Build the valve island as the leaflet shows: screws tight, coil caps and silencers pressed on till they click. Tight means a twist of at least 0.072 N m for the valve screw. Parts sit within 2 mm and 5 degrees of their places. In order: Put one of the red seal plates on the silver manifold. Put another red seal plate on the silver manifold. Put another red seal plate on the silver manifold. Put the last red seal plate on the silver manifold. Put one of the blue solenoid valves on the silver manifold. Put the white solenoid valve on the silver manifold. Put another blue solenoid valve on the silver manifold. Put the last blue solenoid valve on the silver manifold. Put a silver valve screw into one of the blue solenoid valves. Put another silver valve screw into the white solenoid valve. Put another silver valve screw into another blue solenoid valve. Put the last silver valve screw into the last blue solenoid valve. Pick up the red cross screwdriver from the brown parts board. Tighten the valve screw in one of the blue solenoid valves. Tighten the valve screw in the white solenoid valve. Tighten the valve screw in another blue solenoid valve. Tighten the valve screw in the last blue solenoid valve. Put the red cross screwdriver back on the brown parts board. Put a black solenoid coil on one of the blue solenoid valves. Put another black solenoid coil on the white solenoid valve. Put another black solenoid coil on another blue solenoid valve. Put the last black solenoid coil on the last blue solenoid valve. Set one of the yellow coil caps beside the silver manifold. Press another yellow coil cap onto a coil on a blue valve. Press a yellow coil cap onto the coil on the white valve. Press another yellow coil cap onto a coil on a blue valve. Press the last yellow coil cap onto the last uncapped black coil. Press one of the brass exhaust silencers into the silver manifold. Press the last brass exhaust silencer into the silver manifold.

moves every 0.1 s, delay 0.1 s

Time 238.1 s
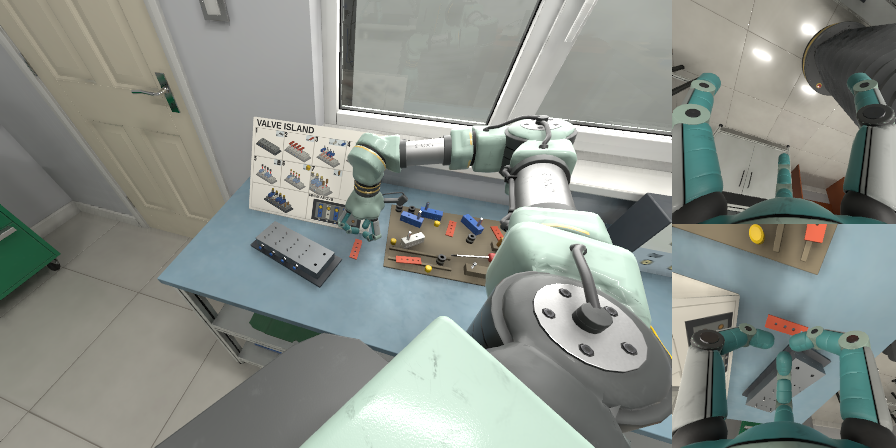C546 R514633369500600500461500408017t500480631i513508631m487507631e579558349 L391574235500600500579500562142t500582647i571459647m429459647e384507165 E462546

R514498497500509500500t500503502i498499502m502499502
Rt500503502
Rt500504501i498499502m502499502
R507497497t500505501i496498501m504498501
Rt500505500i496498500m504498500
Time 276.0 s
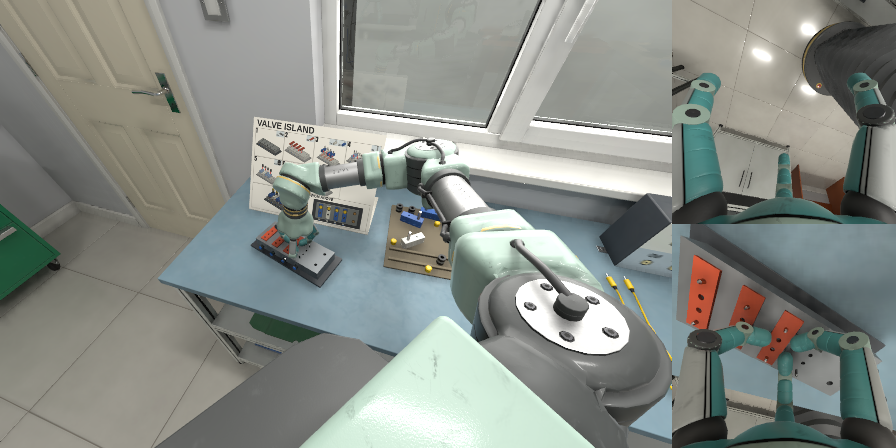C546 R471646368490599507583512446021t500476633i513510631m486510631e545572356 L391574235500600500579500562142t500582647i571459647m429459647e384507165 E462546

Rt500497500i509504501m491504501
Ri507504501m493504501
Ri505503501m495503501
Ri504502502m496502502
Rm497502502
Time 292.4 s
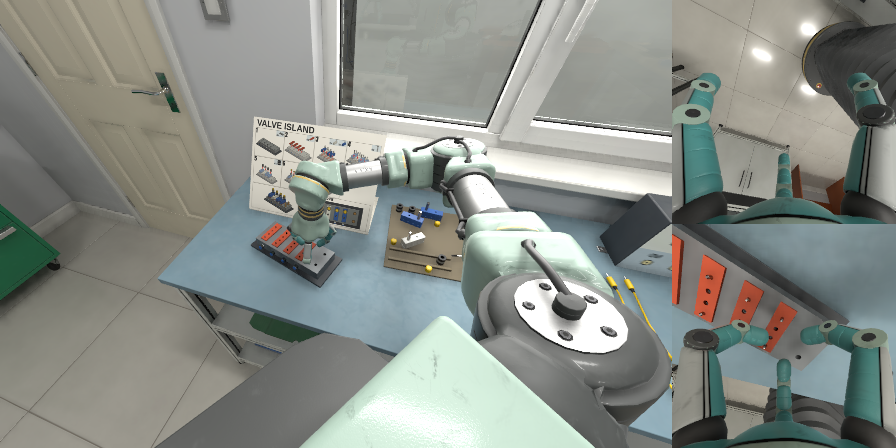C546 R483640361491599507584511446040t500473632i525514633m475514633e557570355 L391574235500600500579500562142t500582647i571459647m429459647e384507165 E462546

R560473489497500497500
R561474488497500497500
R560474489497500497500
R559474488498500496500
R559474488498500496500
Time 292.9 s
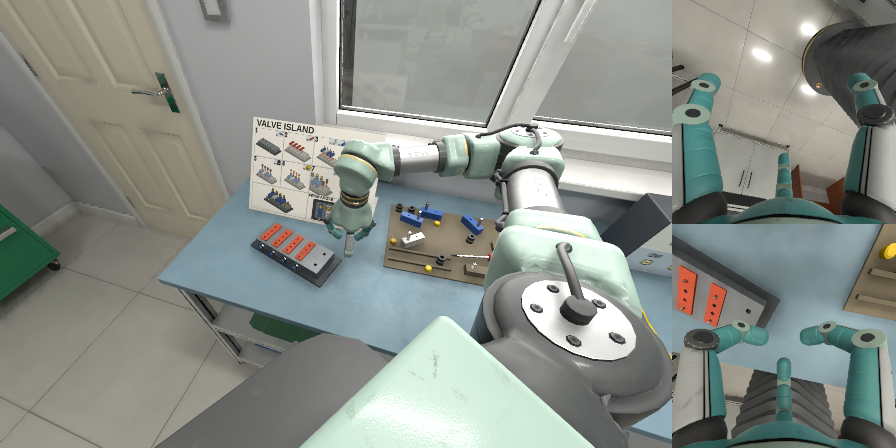C546 R509628357495600503584506446038t500473632i524514633m477513633e579561348 L391574235500600500579500562142t500582647i571459647m429459647e384507165 E462546

R554476489498500496500
R544481491498500497500
R529487494498500498500
R515493496
hold
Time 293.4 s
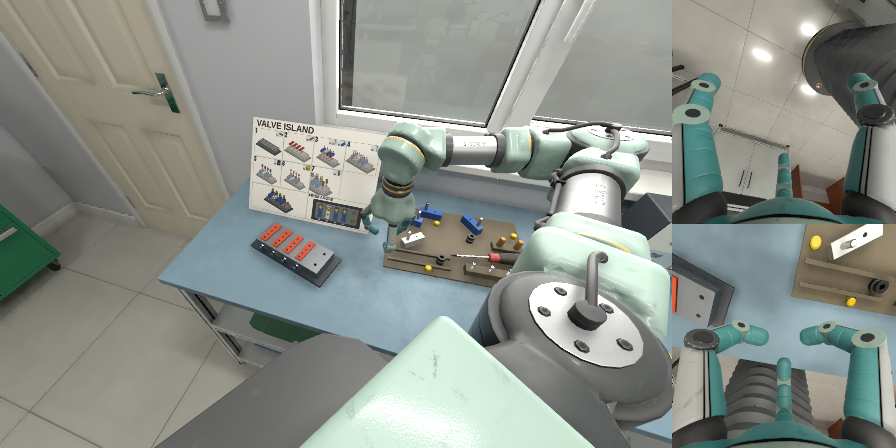C546 R530619353499600500584501446038t500473632i524514633m477513633e598556337 L391574235500600500579500562142t500582647i571459647m429459647e384507165 E462546

hold
hold
hold
Rt500498502i501500501m499501501
Rt500489509i510506509m489506509
Rt500473514i527515515m473516515
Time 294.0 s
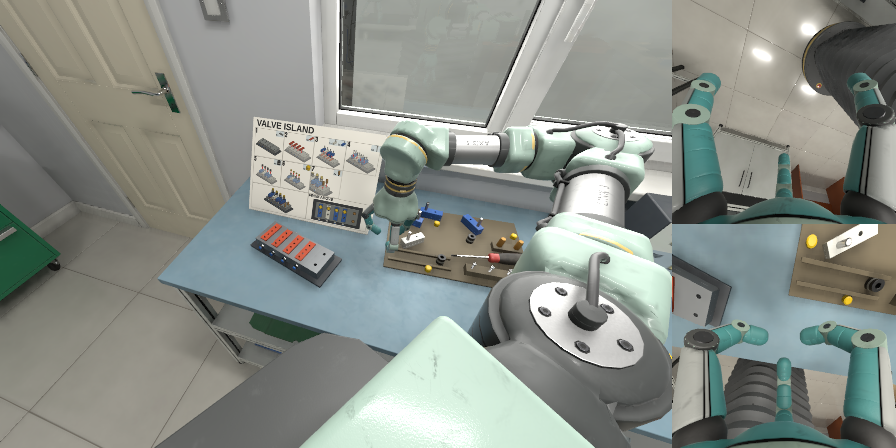C546 R530619353500600500584500446040t500472634i524514634m476514634e599556336 L391574235500600500579500562142t500582647i571459647m429459647e384507165 E462546

Rt500455512i536521512m464521512
Rt500462506i532518505m468518505
Rt500475499i523513499m477513499
Rt500489498
hold
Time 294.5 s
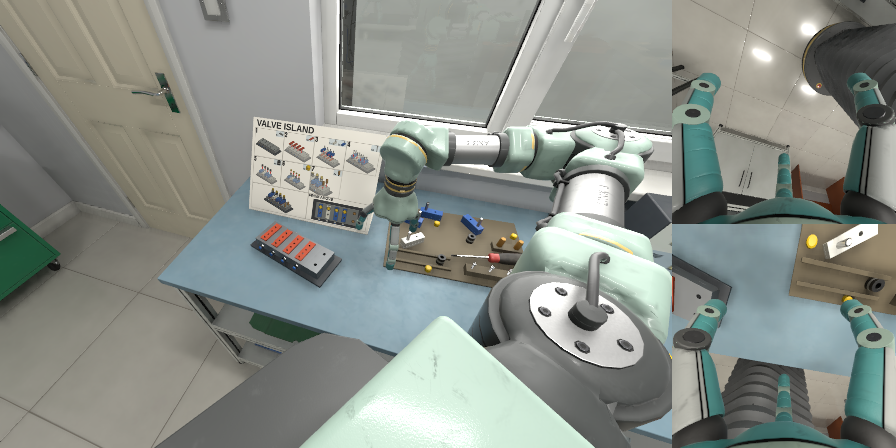C546 R530619353500600500584500446136t500423648i566538648m434538648e599556336 L391574235500600500579500562142t500582647i571459647m429459647e384507165 E462546

hold
R507499509500509500500t500510500i494496500m506496500
R514499519500518500500t500514500i489494500m511494500
R522502532500530500500
R527505538500537500500t500507499i491495499m509495499
R530509543500543500500t500505500i491495500m509495500
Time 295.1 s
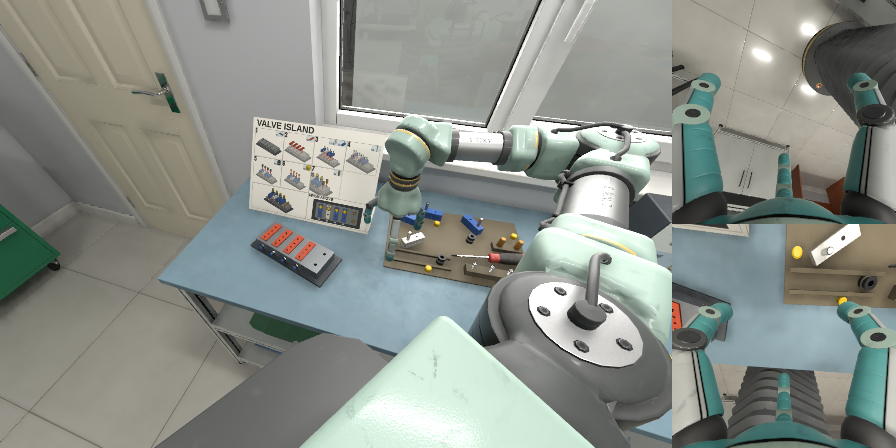C546 R533619357500600500576500435126t500430647i562536647m437536647e600555335 L391574235500600500579500562142t500582647i571459647m429459647e384507165 E462546

R531513543500544500500t500505500i490494500m510494500
R530517543501544500500t500505500i490494500m510494500
R530519542501544500500t500506500i490494500m510494500
R529520542501544500500t500507500i490494500m510494500
R529520542501543500500t500508500i490494500m510494500
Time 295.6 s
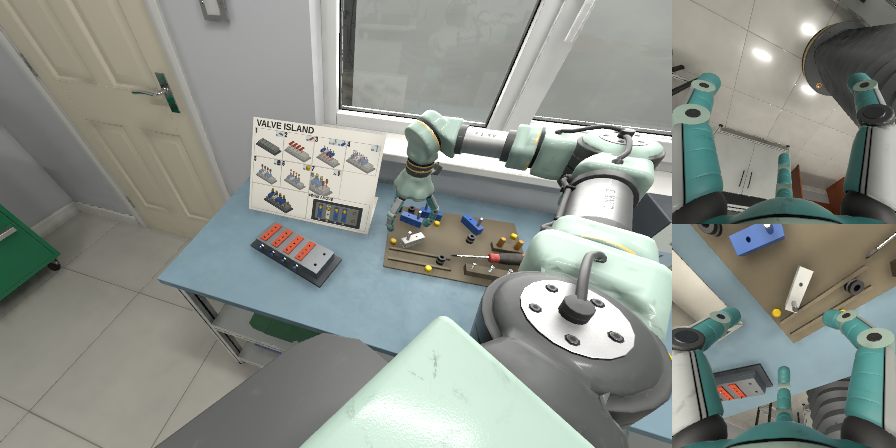C546 R547626379500600499512499401096t500440647i547527647m453527647e601557334 L391574235500600500579500562142t500582647i571459647m429459647e384507165 E462546

R528521541501542499500t500508500i490494500m510494500
R526521537500540499500t500509500i490494500m511494500
R517522525501528500500t500508500i489494500m511494500e486508511
R509521513501514500500t500512500i495497500m505497500e490505507
R503514503t500512500i495497500m505497500
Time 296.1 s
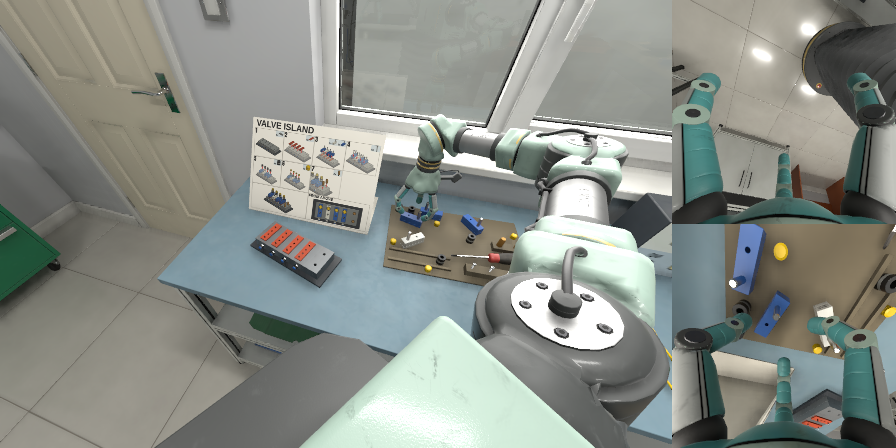C546 R559635396500600499454499411067t500452647i533519647m467519647e595560339 L391574235500600500579500562142t500582647i571459647m429459647e384507165 E462546

R501506500t500512500
Rt500502500i495497499m505497499
Rt500504498i492495497m508495497
Rt500502500i499499500m501500500
Rt500506499i497498499m503499499
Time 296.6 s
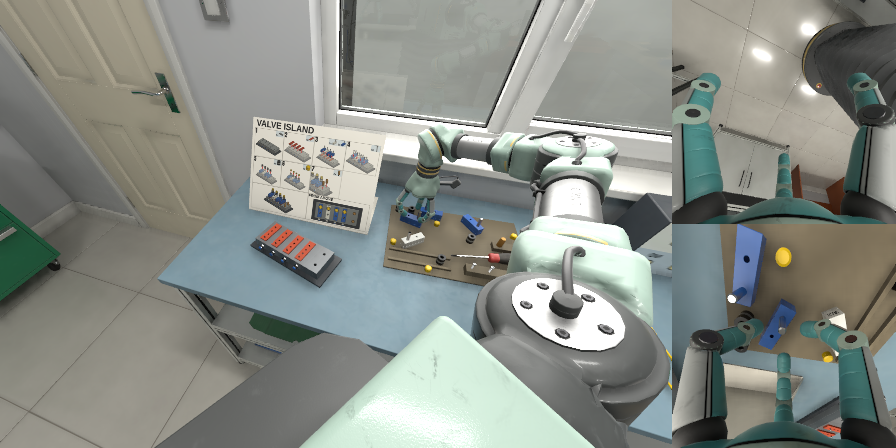C546 R560641398500600500448500415044t500465646i524514646m476514646e594561339 L391574235500600500579500562142t500582647i571459647m429459647e384507165 E462546

Rt500501501i504503501m496503501
Rt500501501
hold
R499497498
hold
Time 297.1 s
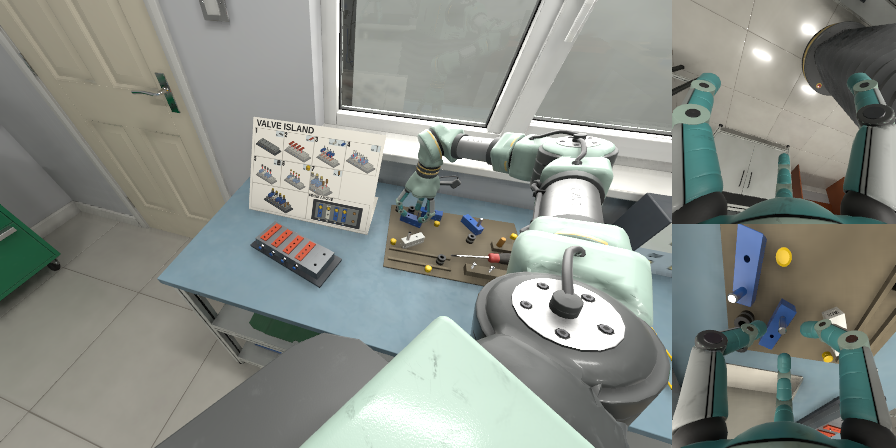C546 R560641398500600500448500415044t500469647i526515646m474515646e594561339 L391574235500600500579500562142t500582647i571459647m429459647e384507165 E462546

hold
hold
R500507500
R501515502
R501519501
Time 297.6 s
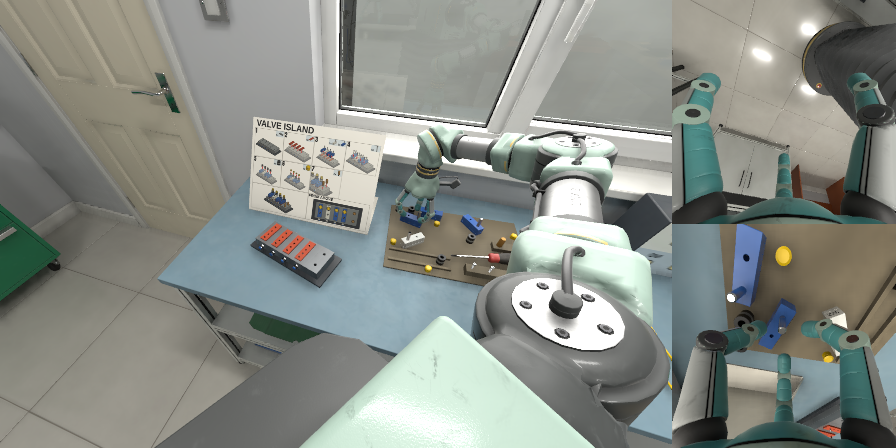C546 R560642398500600500448500415045t500469647i527516646m474516646e594561339 L391574235500600500579500562142t500582647i571459647m429459647e384507165 E462546

R501515501
R500508499
hold
hold
hold
Rt500506499i497498500m503498500
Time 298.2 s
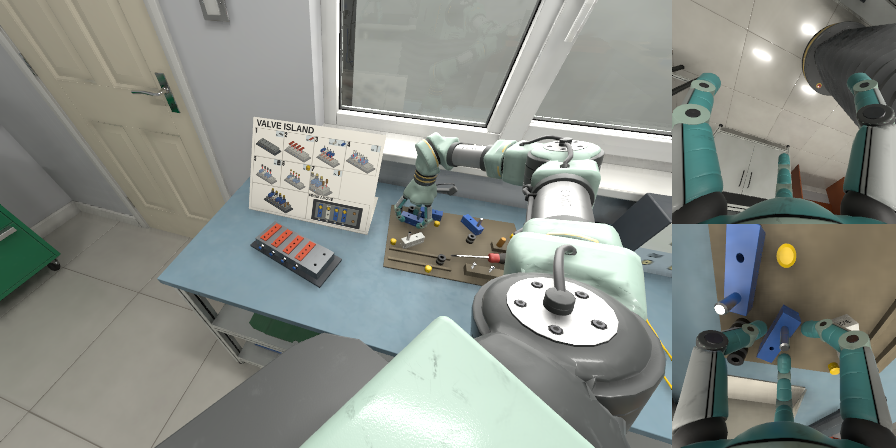C546 R560647398500600500448500415045t500469647i527516646m474516646e592564340 L391574235500600500579500562142t500582647i571459647m429459647e384507165 E462546

hold
Rt500506500i497498501m503498501
Rt500502500i497498500m503498500
Rt500499500i496498500m504497500
Ri495497500m505497500
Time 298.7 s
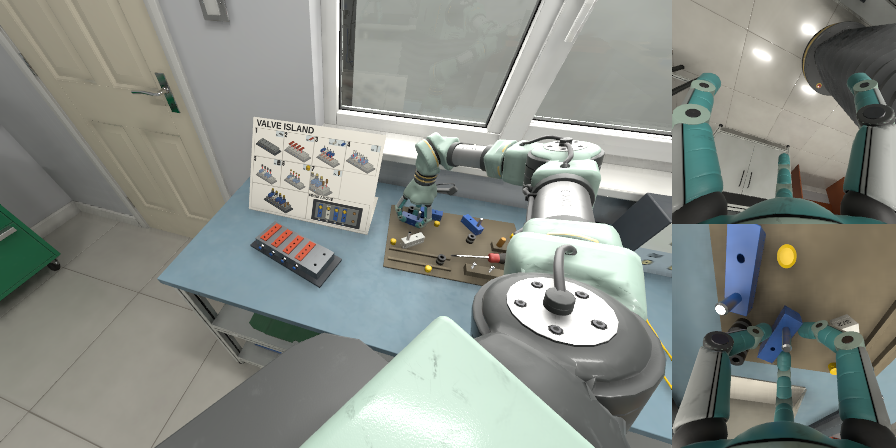C546 R560647398500600500448500415035t500475647i523513647m477513647e592564340 L391574235500600500579500562142t500582647i571459647m429459647e384507165 E462546

hold
Ri496497500m504498500
Ri495497500m505497500
Ri495497500m505497500
Ri495497500m505497500
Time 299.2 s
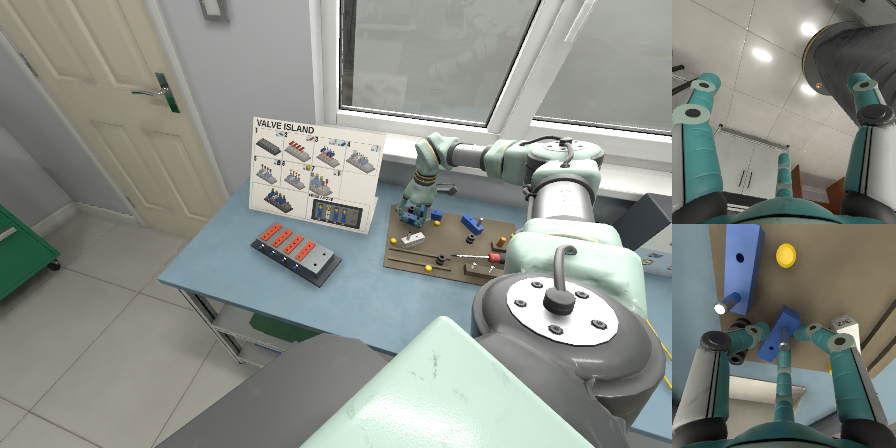C546 R560647398500600500448500415027t500473647i517510647m484510647e592564340 L391574235500600500579500562142t500582647i571459647m429459647e384507165 E462546

Ri495497499m500500499
Ri494496499
R500499499
Ri499498499m501499500
Rt500505498i496496497m506496498
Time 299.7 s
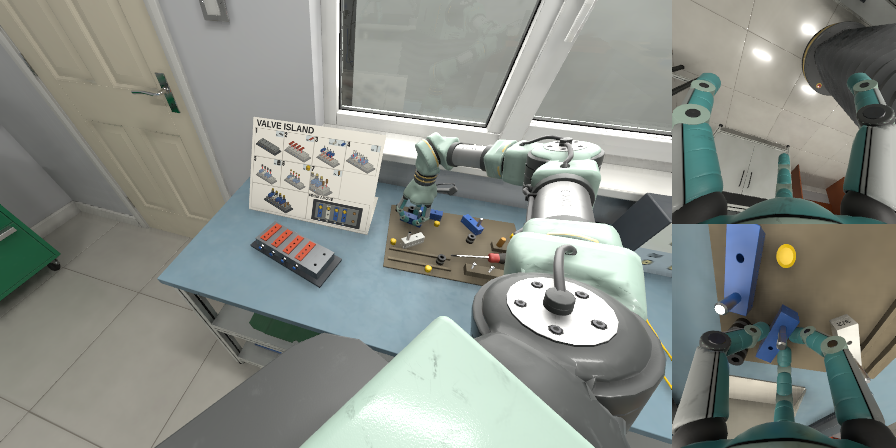C546 R560647398500600500448500415023t500473647i511508647m485510646e592564340 L391574235500600500579500562142t500582647i571459647m429459647e384507165 E462546

Rt500507498i494495496m508495497
R500496499m506496497
R500484499m503497498
R499470498i497495498m501497499
R495457494500499500500i496495497m502497498
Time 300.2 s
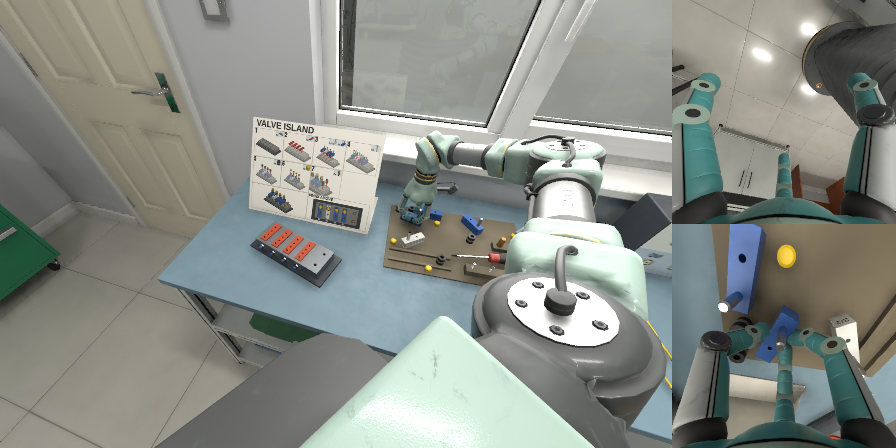C546 R560645398500600500448500415018t500473647i509508646m490508645e593563340 L391574235500600500579500562142t500582647i571459647m429459647e384507165 E462546

R488453487500496500500
R476461474500489500500
R464474462500481500500
R456485454499476500500
R452490452499475500500
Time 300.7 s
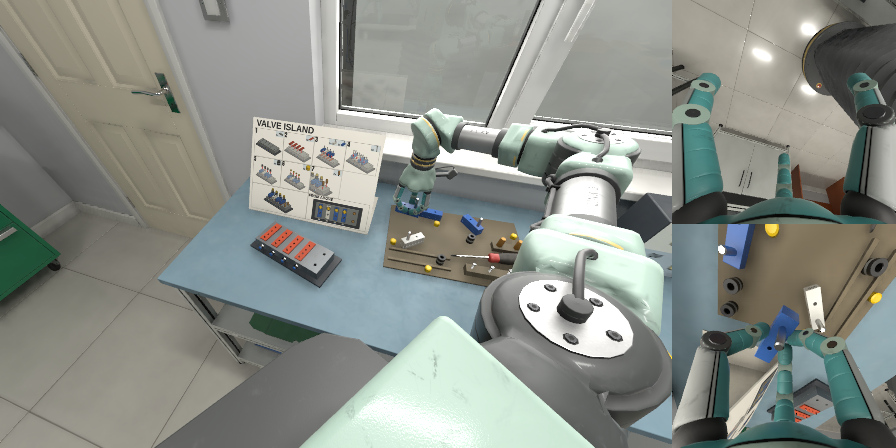C546 R550629389500600500462500407017t500473647i508507645m490507644e597558337 L391574235500600500579500562142t500582647i571459647m429459647e384507165 E462546

R450493454499475500500
R448494457500475500500
R444495464500474500500e473501520
R440496471500474500500i498495499m501497500
R436498481499473500500
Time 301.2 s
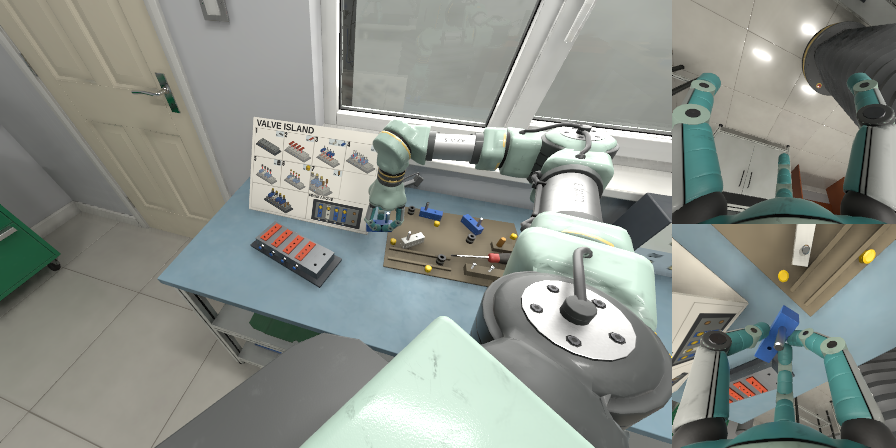C546 R527627370500600500502500400017t500473647i508507645m490507644e593558341 L391574235500600500579500562142t500582647i571459647m429459647e384507165 E462546

R435499490499473500500
R435500501500474500500
R435501508500475501500
R435502514500476501500
R436503517500476501500
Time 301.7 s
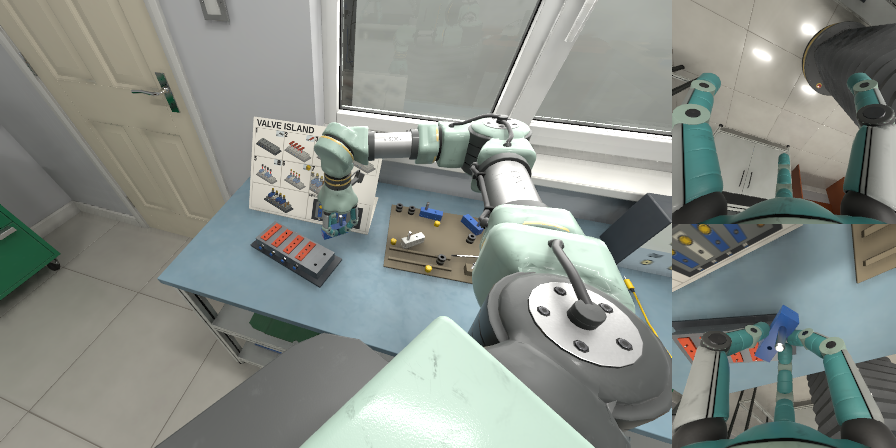C546 R497627368501600500542499409017t500473647i508507646m490507645e569560353 L391574235500600500579500562142t500582647i571459647m429459647e384507165 E462546

R436502518501476501500
R437502518501476500500
R437502518501477500500
R438503517500477500500
R447505515501480501500
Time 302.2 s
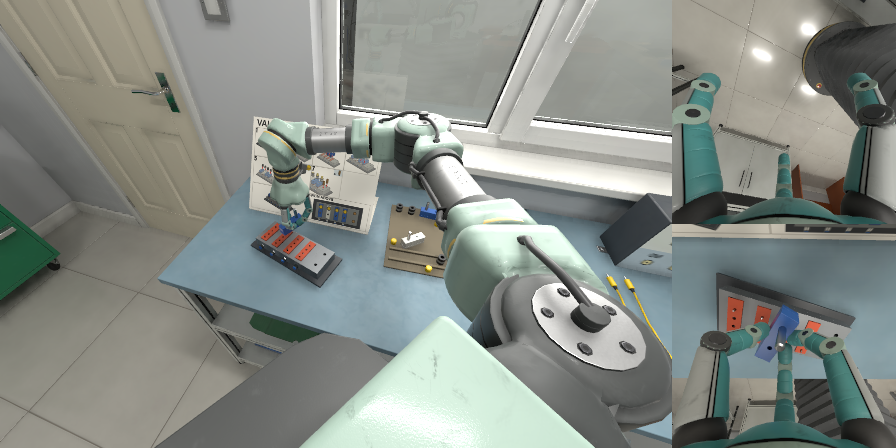C546 R468629376501600499573499431017t500473647i508507646m490507645e538560357 L391574235500600500579500562142t500582647i571459647m429459647e384507165 E462546

R458507511501484501500i499494498
R476511507501491501500
R490514503
R500511501
Ri497496497m502497498
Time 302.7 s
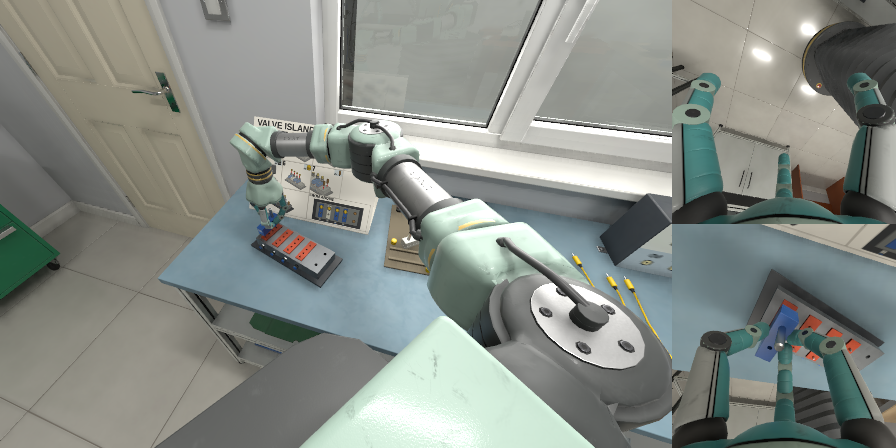C546 R454634381501600499584499446017t500473647i508507646m491507645e518562354 L391574235500600500579500562142t500582647i571459647m429459647e385507165 E462546

hold
hold
hold
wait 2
R502499500
hold
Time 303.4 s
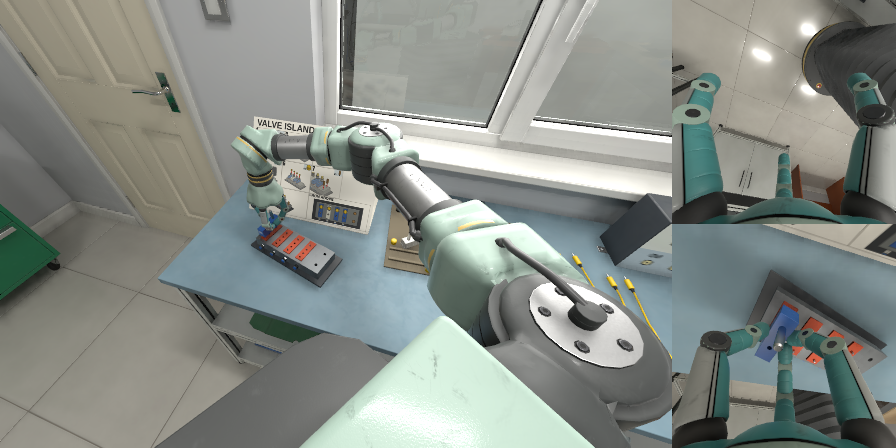C546 R454635381500600500584500446016t500473647i508507645m491507644e518563354 L391574235500600500579500562142t500582647i571459647m429459647e385507165 E462546

hold
hold
R503499499501499503500
R504500499501499506500
R505500499501499508500
R505500499501499508500
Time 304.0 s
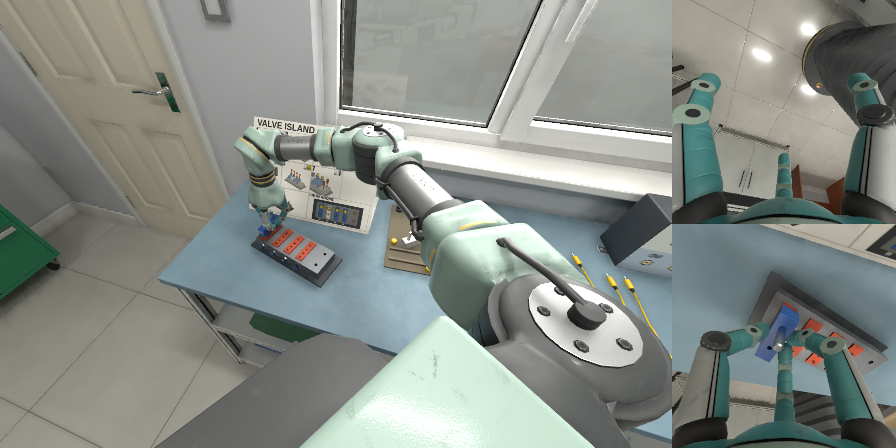C546 R454636381497600501584503446016t500473647i508507645m491507644e521564355 L391574235500600500579500562142t500582647i571459647m429459647e385507165 E462546

hold
hold
hold
hold
hold
